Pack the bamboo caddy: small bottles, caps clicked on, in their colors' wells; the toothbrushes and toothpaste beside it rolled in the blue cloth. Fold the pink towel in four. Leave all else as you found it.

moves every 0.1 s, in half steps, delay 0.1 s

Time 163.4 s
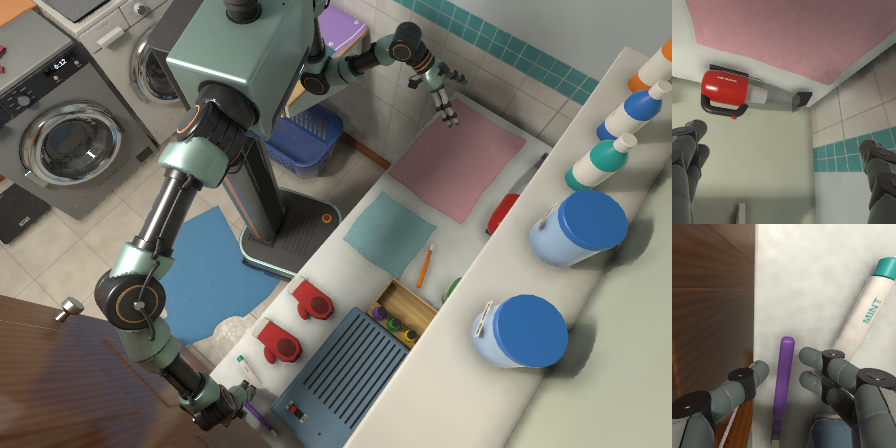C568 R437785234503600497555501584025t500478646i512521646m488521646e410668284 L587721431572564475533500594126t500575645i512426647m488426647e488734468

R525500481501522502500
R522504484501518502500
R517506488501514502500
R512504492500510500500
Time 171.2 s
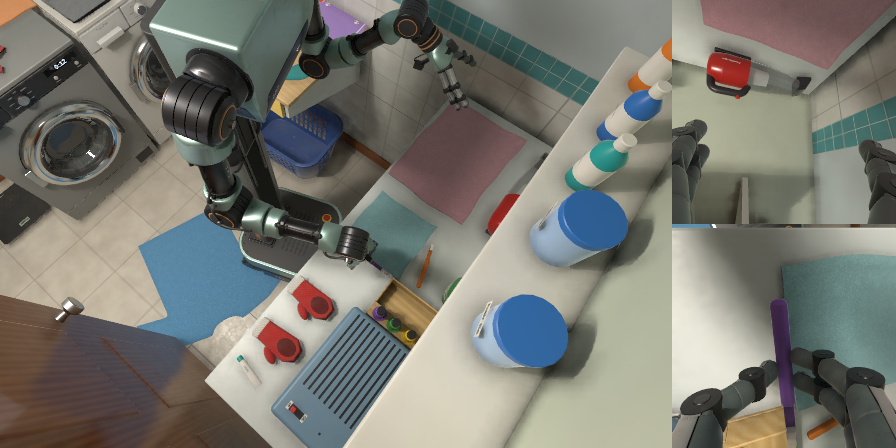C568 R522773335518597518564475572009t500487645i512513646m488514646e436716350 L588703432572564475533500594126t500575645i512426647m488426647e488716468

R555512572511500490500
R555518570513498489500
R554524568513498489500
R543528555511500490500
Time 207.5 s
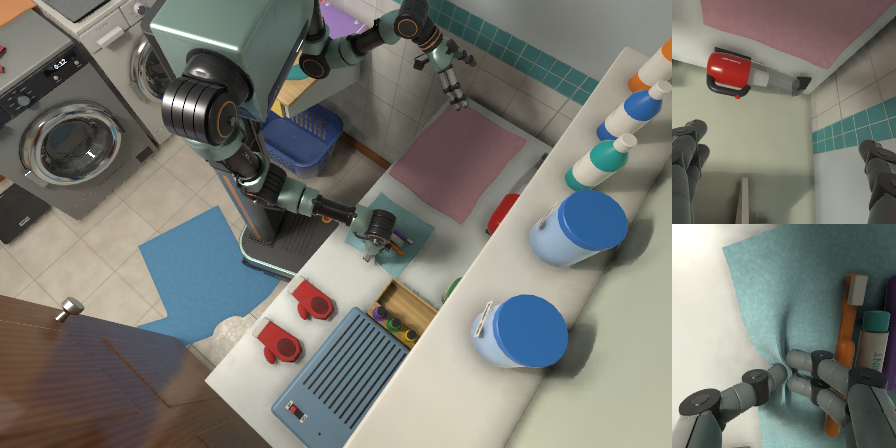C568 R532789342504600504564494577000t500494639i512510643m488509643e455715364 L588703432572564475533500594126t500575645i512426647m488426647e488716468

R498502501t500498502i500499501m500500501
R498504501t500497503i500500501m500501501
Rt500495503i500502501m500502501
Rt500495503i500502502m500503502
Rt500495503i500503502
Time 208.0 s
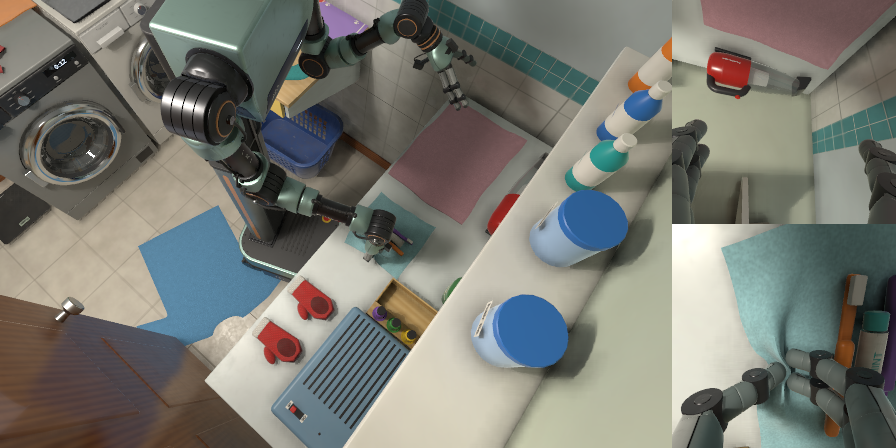C568 R532789342504600504564494577001t500492642i512510644m488510644e455715364 L588703432572564475533500594126t500575645i512426647m488426647e488716468

Rt500495503m500503502
Rt500495503
Rt500494503i500503502m500503502
R496504499t500495503
Rt500498501i500501500m500500501
Rt500505499i500496499m500495499
Rt500510496i500492497m500491497
R496504501t500508497m500493497
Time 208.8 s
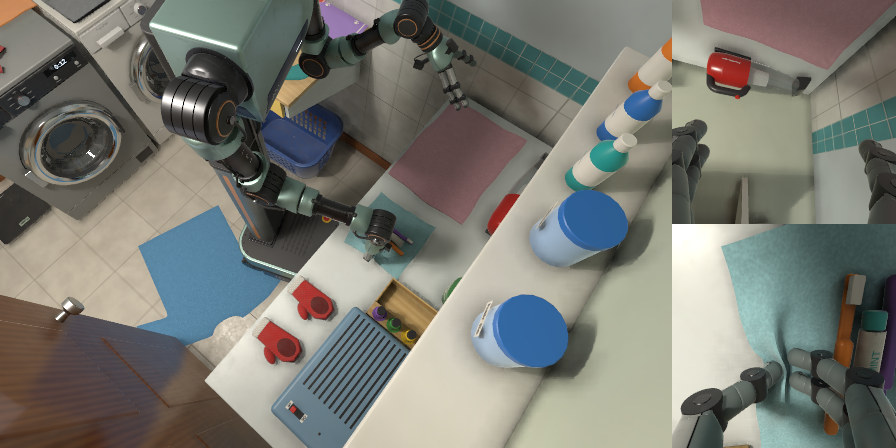C568 R532789342504600504564494577004t500490643i512511645m488511646e455715364 L588703432572564475533500594126t500575645i512426647m488426647e488716468

Rt500513494i500488495m500489495
hold
Rt500516492i500485494m500486494
R496504499t500517490i500484493m500485493
hold
Ri500483493m500485493
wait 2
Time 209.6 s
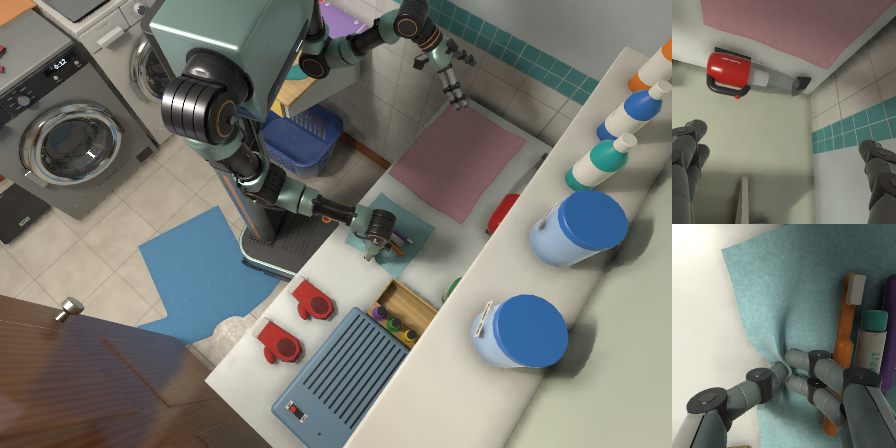C568 R532789342505600504564494577000t500495642i512509645m488508645e455715364 L588703432572564475533500594126t500575645i512426647m488426647e488716468

R496494501
R497484503502498499500
R502474506506498498500
R505468507508500497500m500485493
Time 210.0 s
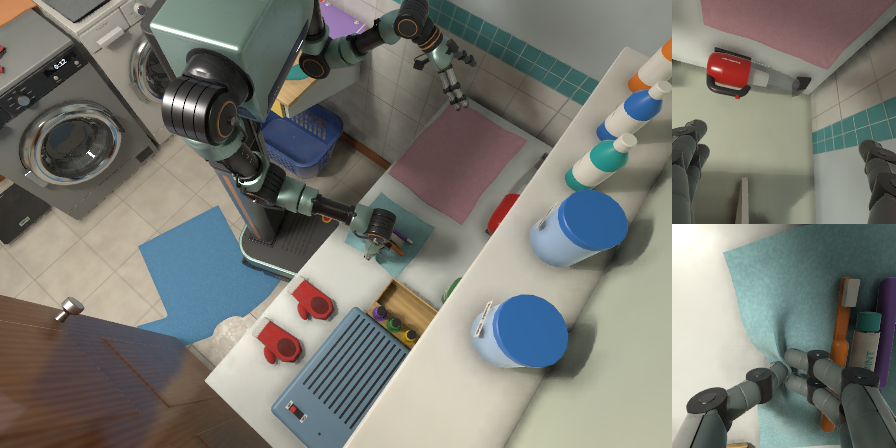C568 R532787343505600505563493577000t500495642i512509645m488508645e455715364 L588704432572564475533500594126t500575645i512426647m488426647e488716468

R508466510509500495500
R509472514508500493500
R512476517509500490500
R513478519511500490500t500518490
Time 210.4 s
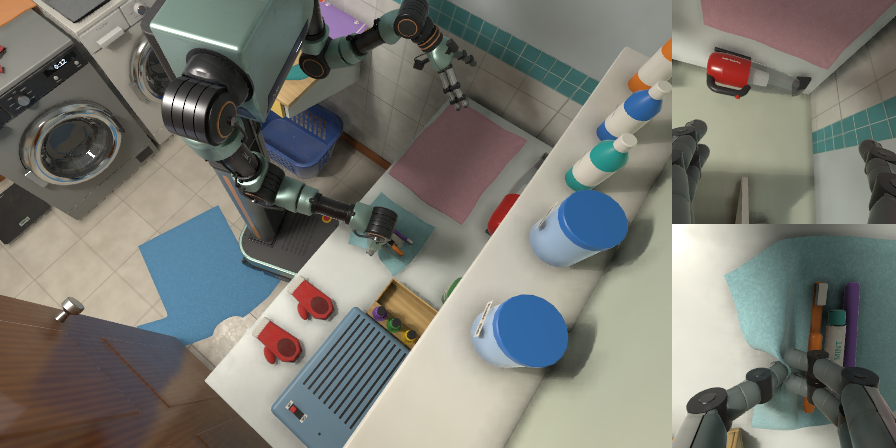C568 R534781345509599511563485576000t500495642i512508645m488508645e454715364 L588703432572564475533500594126t500575645i512426647m488426647e488716468

R513482519510500492500
R512486517509500495500
R510490516507500495500
R506494511505500496500i500483492
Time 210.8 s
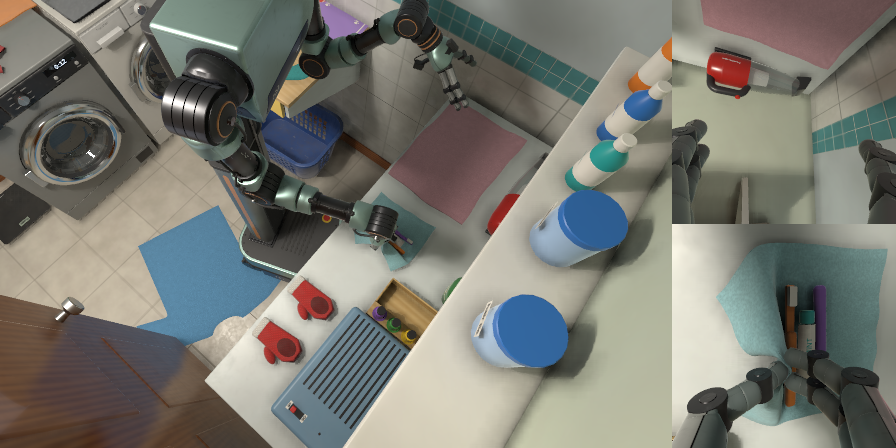C568 R537777349514597518562477575000t500495642i512509645m488508645e454715364 L588703432572564475533500594126t500575645i512426647m488426647e488716468

R503496508503500497500
Rm500484493
hold
hold
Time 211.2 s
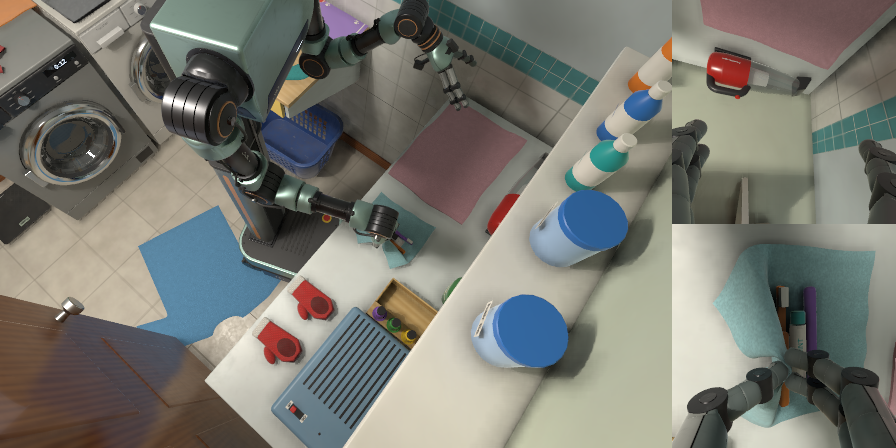C568 R538777351516597520562474575000t500495643i512508645m488508645e454715365 L588703432572564475533500594126t500575645i512426647m488426647e488716468

R495502493498500501500
R492506488495500504500
R488510485493500505500
R486512484491500505500
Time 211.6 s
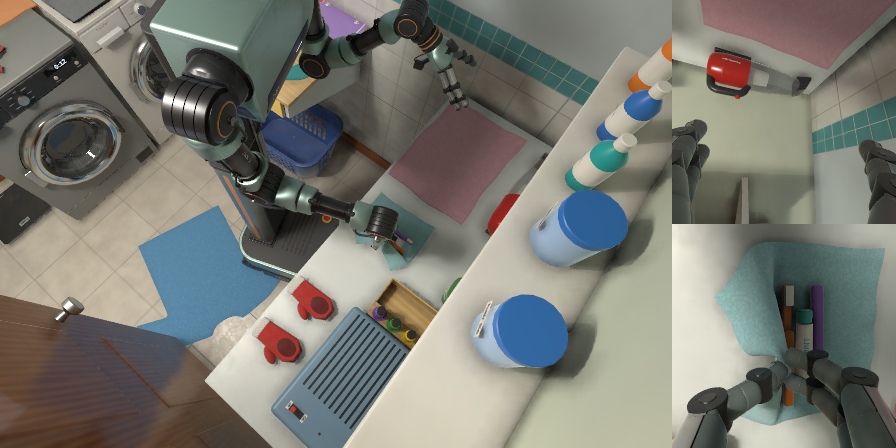C568 R537778349514597518562477575000t500495643i512508645m488508645e454715364 L588703432572564475533500594126t500575645i512426647m488426647e488716468

R483514483489500506500
R483518483490500508500
R484520485490500508500
R486520484489500506500
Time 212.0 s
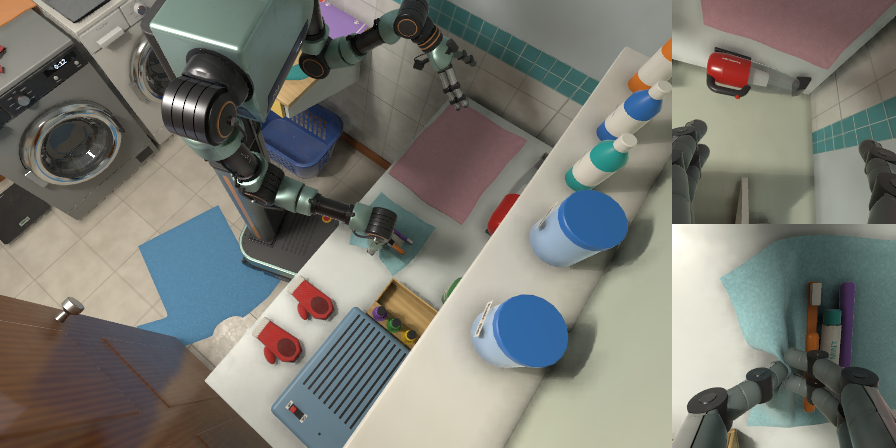C568 R534782345509599511563486576000t500495643i512508645m488507645e454715364 L588703432572564475533500594126t500575645i512426647m488426647e488716468

R486520486491500505500
R487520488494500506500
R490514489493500505500
R494510494495500504500
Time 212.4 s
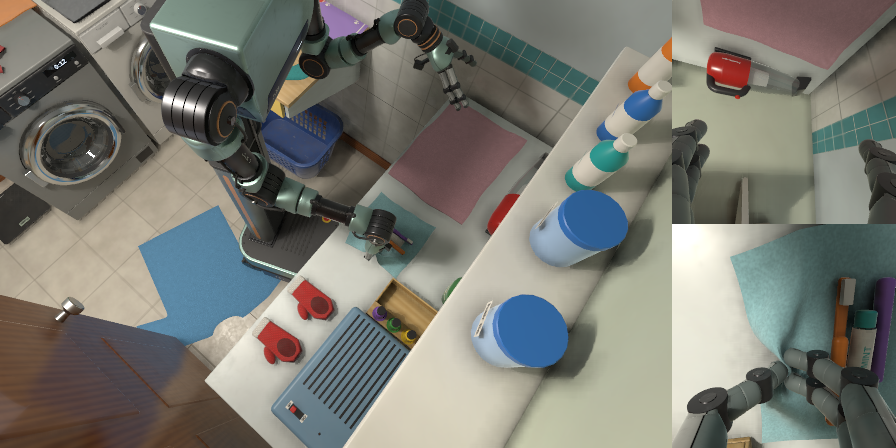C568 R532786342504600505563493577000t500495643i512508645m488507645e454715363 L588703432572564475533500594126t500575645i512426647m488426647e488716468

R495506498
hold
hold
hold
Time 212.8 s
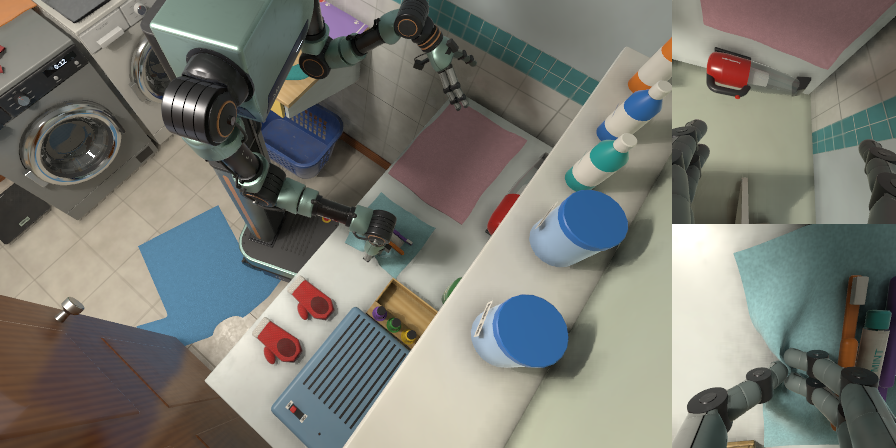C568 R531788341503600504563495577000t500495643i512508645m488507645e455715363 L588703432572564475533500594126t500575645i512426647m488426647e488716468

R495500498t500516491i500485493m500486493
R494500496t500507496i500492497m500493497
R494500494t500488502i500509501m500510501
R494500494t500490503i500506501m500507501
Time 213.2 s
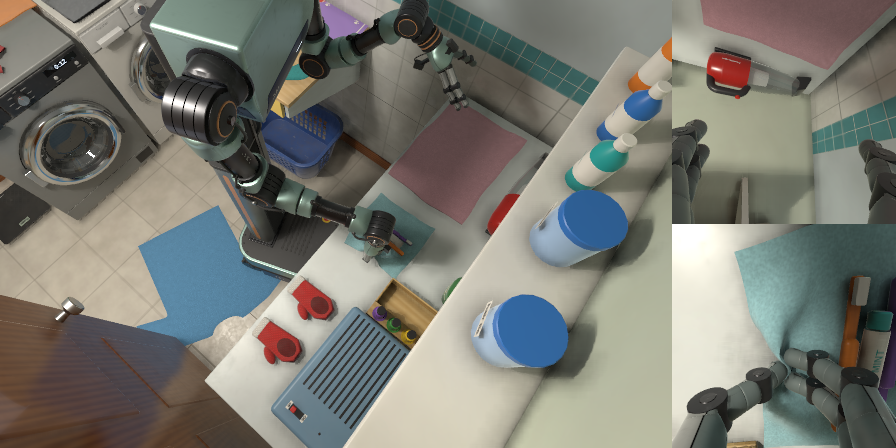C568 R531788341503600504563495577000t500494643i512508646m488508645e454715363 L588703432572564475533500594126t500575645i512426647m488426647e488716468

R494500496t500480503i500516501m500517501
R495498498t500478502i500524501m500520501
R497498499t500484500i500522499m500516500
Ri500511500m500509500
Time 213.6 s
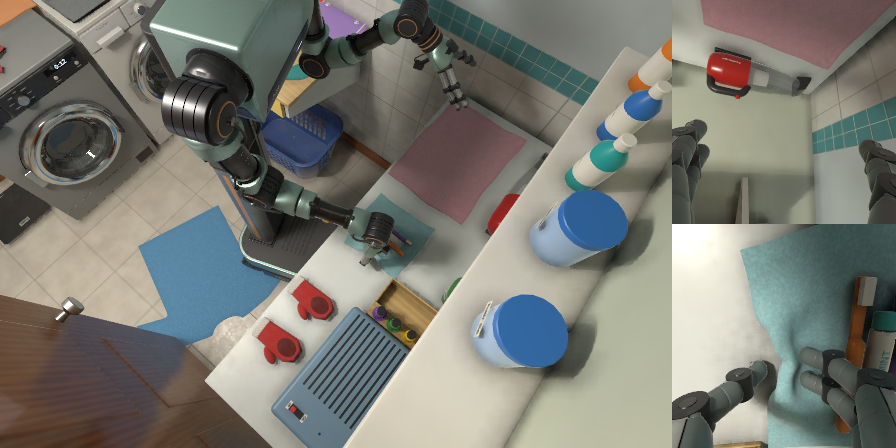C568 R530788340503600504563495577035t500473646i512526647m488525647e453715362 L588703432572564475533500594126t500575645i512426647m488426647e488716468

Ri500501500
hold
Ri500497500
hold
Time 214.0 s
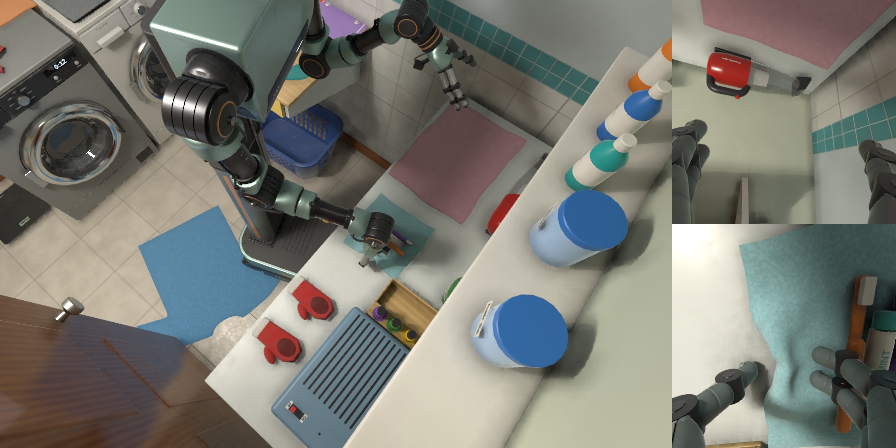C568 R530788340503600504563495577045t500468645i512531647m488530646e453715362 L588703432572564475533500594126t500575645i512426647m488426647e488716468

R497496499 L496500501t500499500i500501500m500501500
R492486494499500498500 L491504503501500502500t500495502i500504502m500504502
R486472490499498498500 L483512506502500506500t500497500i500503500m500503500
R483460487499496496500 L477518508503500508500t500495501i500504501m500504501
R480452486497496497500 L474524509503500508500t500489503i500509502m500509502
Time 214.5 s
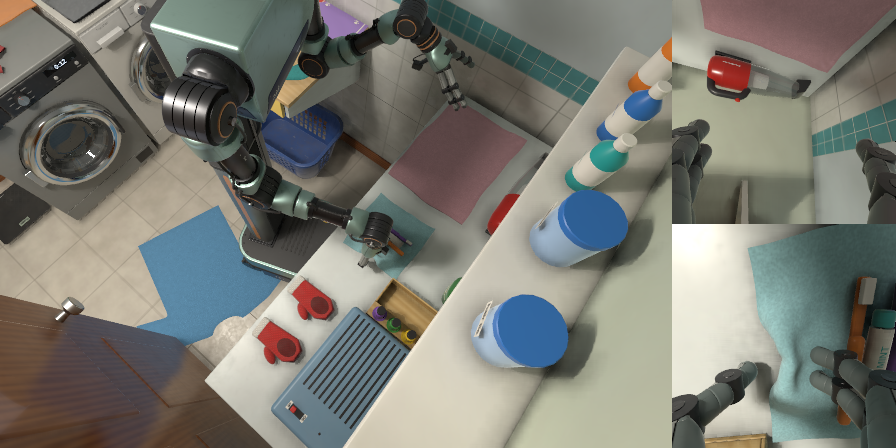C568 R529785338504600503563495578045t500468645i512531646m488530646e451716362 L587705432571566475533500594126t500572646i512428648m488428648e487716468

R481446483495496493500 L470528511503500509500t500497499i500503499m500503499
R487446481493494492500 L468530511504500511500i500506499m500506499
R494448477490492491500 L470528511504500511500t500502497i500500498m500500498
R503448471490492489500 L470530511504500511500t500496499i500502499m500502499
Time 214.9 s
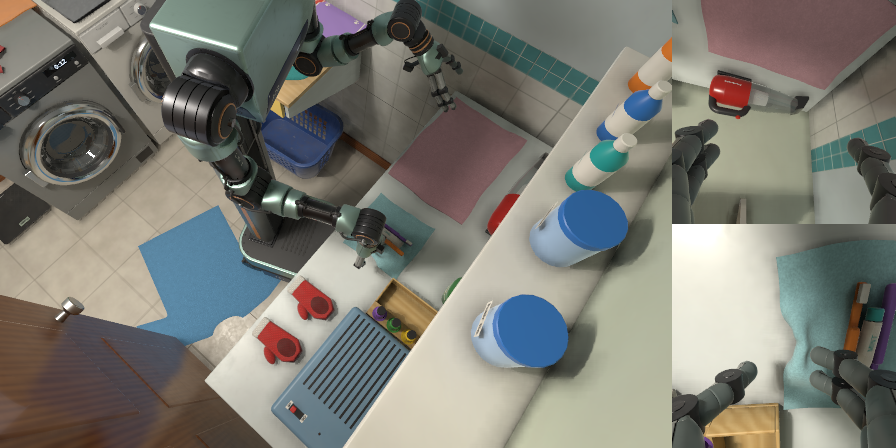C568 R525774335509600500560495580045t500468645i512531646m488530646e445716362 L581711434566571477533500594114t500566647i512435648m488435648e482716471

R509450467489492487500 L470532511504500511500t500497500i500504500m500504500
R515450465488492485500 L470532511504500511500t500492500i500508500m500508500
R519450464488492485500 L470532511503500509500t500494500i500505500m500505500
R521448463486492486500 L467532510503500509500t500493500i500507500m500507500
